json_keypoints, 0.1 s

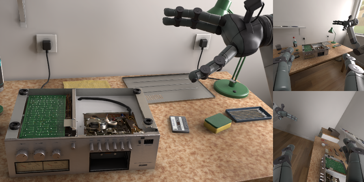R 388 -352 1248, 73 67 -16, 66 -62 42, 126, tips 0 -75 146, 12 74 147, -12 74 147. L 451 101 1172, 31 -94 -11, -95 -31 -3, 126, tips 0 75 145, 12 -74 147, -12 -74 147. Camera 225 164 1436, 38 -79 -49, -87 -48 10
{"right": {"points": [300.6, -431.4, 1267.8, 339.7, -306.1, 1217.6, 436.3, -397.0, 1278.7], "thumb": [0.0, -74.9, 145.6], "index": [11.5, 73.6, 146.8], "middle": [-11.5, 73.6, 146.8]}, "left": {"points": [413.5, 214.5, 1185.3, 381.3, 78.6, 1169.8, 520.2, 123.8, 1173.7], "thumb": [0.0, 75.2, 145.4], "index": [11.5, -74.1, 146.5], "middle": [-11.5, -74.1, 146.5]}}

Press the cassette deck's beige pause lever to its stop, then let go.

{"right": {"points": [300.3, -431.2, 1268.2, 339.5, -305.9, 1218.1, 436.1, -396.8, 1279.2]}, "left": {"points": [413.3, 214.7, 1185.1, 381.0, 78.9, 1169.6, 519.9, 124.0, 1173.5]}}
